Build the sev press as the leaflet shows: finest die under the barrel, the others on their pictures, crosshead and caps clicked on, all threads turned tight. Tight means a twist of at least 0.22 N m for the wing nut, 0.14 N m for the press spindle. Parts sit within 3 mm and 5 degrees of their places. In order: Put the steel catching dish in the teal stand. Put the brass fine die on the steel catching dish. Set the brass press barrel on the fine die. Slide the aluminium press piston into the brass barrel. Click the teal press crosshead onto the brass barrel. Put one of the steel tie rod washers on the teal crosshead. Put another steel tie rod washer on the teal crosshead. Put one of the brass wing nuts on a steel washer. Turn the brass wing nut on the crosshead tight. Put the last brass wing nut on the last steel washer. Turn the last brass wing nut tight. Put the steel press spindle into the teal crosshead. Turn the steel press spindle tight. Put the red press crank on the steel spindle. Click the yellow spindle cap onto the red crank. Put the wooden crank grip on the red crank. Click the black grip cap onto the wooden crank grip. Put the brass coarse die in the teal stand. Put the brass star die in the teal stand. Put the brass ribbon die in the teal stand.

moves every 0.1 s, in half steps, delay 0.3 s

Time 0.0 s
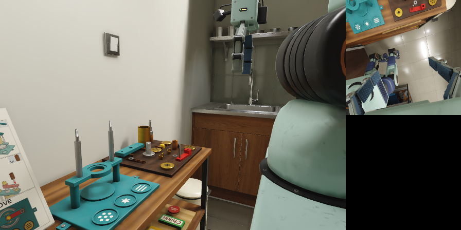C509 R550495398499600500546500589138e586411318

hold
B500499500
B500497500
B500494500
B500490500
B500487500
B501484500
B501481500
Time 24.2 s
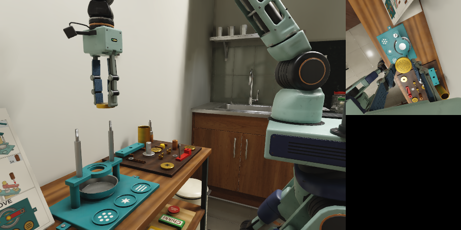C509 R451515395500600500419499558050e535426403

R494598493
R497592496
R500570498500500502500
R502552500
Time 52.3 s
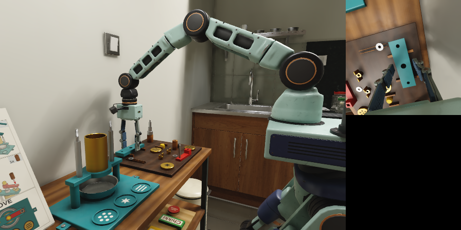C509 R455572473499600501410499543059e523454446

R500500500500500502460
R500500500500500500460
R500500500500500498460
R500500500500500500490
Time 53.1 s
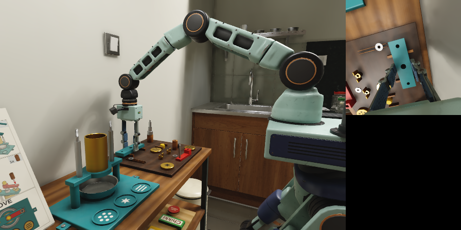C509 R455572473499600501410498543044e524454446

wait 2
R500484498
R499464494
R498436482
R497422466
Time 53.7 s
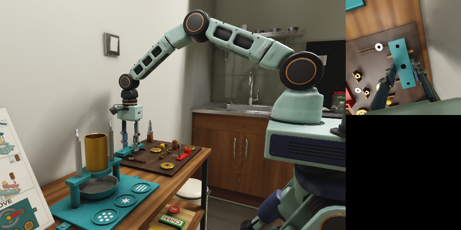C509 R455572473499600501410498543044e524453446

R493418446
R492422432
R492430422
R491436416
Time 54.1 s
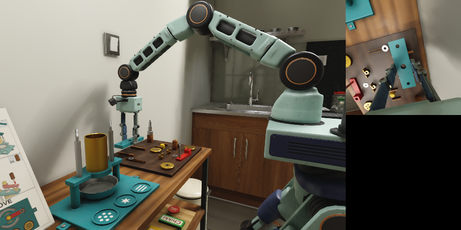C509 R454558468498600501410498543044e528443441

R490442412
R490446410
R490448410
R490452410
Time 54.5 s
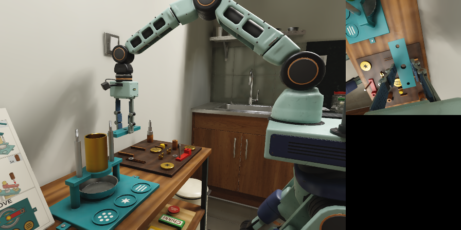C509 R453543450498600501410498543044e531434431

R489454408
R491454406
R489454406
R489454406
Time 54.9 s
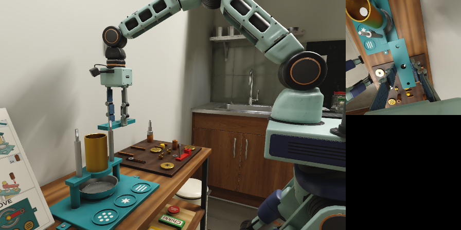C509 R451533430499600501410498543044e533429421

R489456408
R489458406
R490470414
R492488432
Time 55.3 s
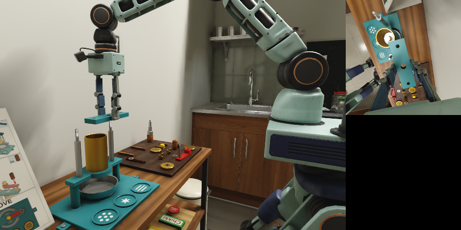C509 R449523410499600501410498543044e533427413

R495506454
R499520476
R500522490
R500516498
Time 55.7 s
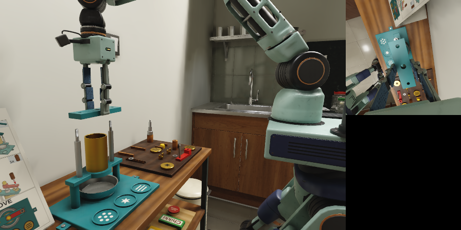C509 R447518393499600501410498543044e532428406

hold
hold
R500498500
hold
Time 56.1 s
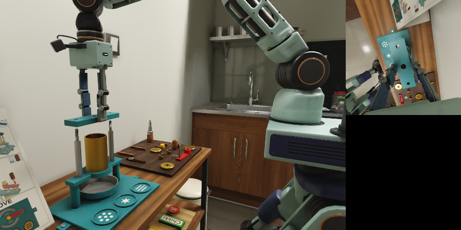C509 R447523391499600501410499543044e531429406

hold
R500500500
R500504502500502500500
R502506502
R502508500
R500508500
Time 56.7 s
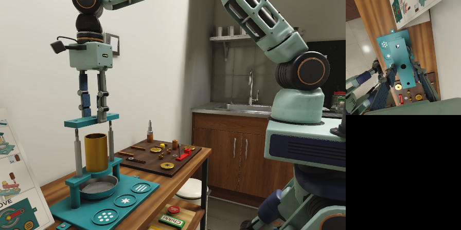C509 R447523391499600501410498543044e531429406

R500508500
R500508500
R500508500
R500508500
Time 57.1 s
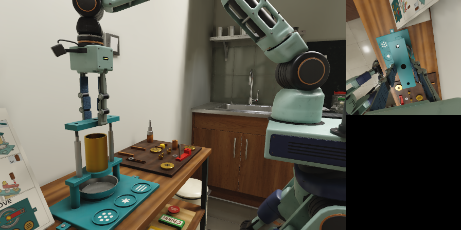C509 R447525391499600501410499544044e530430406

R502508500
R502510500
R500510500
R500508500
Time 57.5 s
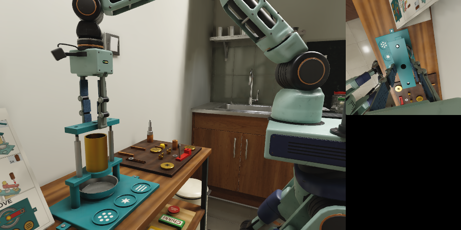C509 R447527391499600501410499544044e530430406

R500508500
R500508500
R500510500
R500512502
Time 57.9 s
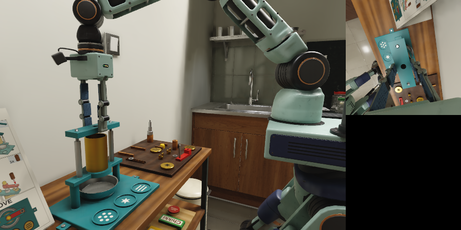C509 R447529391499600501410499544044e529431406

hold
hold
hold
R500506502
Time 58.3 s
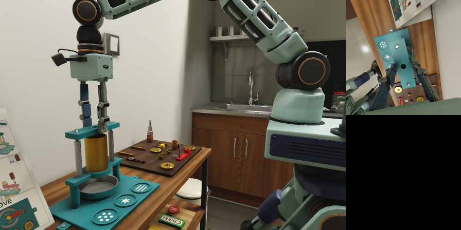C509 R447530391498600501410498544044e529431406

R500502502
R500498502
R500494502496500501500
R500490502
R500488502498500500500
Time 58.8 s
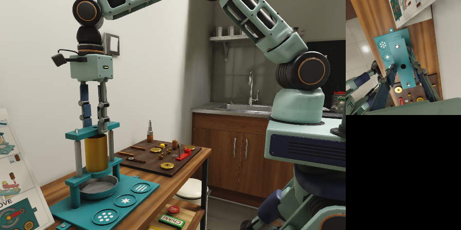C509 R447530391499600501410498544044e529431406

hold
hold
hold
R502498500498500500500
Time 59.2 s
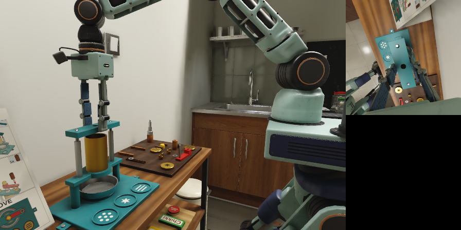C509 R447528391498600499410499544044e530430407

R504500499
R504502499
R502504500
R502506500500502500500
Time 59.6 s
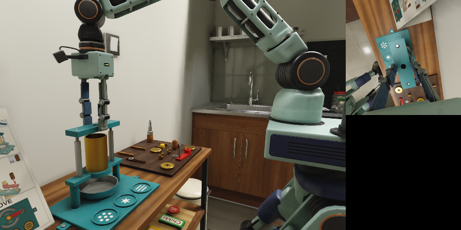C509 R448528391498600498410499544044e530430407

R502508500
R502510500
R502512500
hold
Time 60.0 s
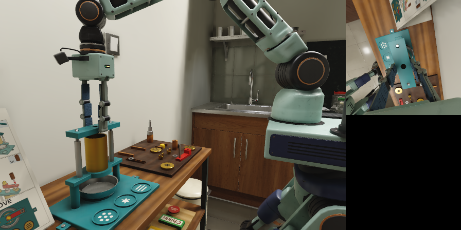C509 R448529391497600498410498544044e530430407

hold
R502508500
R502504500500500498500
R502500500
R502496500
R502492500
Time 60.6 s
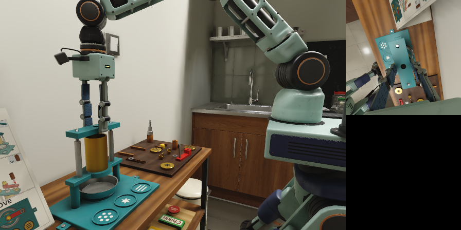C509 R448529391498600498410499544044e530430407

R502490500
R502490500500500500500
hold
hold
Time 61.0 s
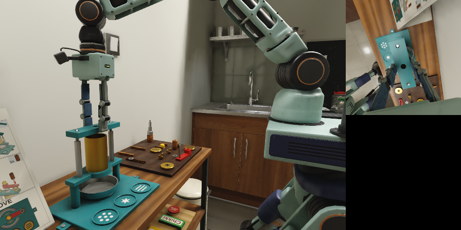C509 R448529391498600498410499543044e530430407

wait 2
R500498500
R500500500
R500502498
R500506500
R500508500
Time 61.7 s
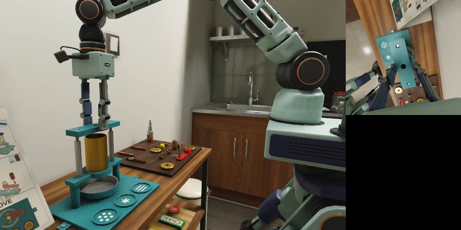C509 R448528391498600498410499543044e530430407

R500508500
R500510500
hold
hold
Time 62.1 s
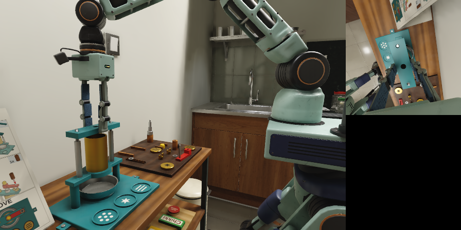C509 R448529391498600498410499543044e530430407

R500506500500500498500
R500500500
R500494500
R500488500
hold
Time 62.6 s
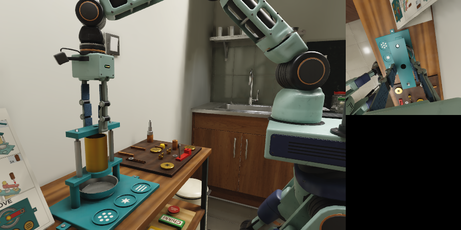C509 R448529391498600498410499543044e530430407

R500494500
hold
hold
R500500500500502500500
